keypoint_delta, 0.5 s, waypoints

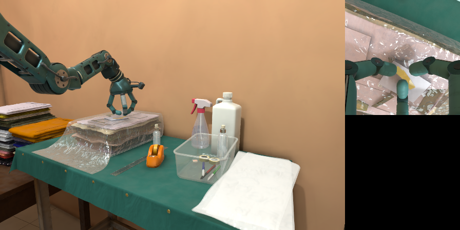R -203 220 1044, 9 100 3, -67 8 -74, 22, tips 0 -19 136, 17 10 136, -17 10 136. Camera 351, 0 21 98, 100 0 0

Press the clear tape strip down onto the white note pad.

R488503492481504492487499499t500499501i499500500m501500500
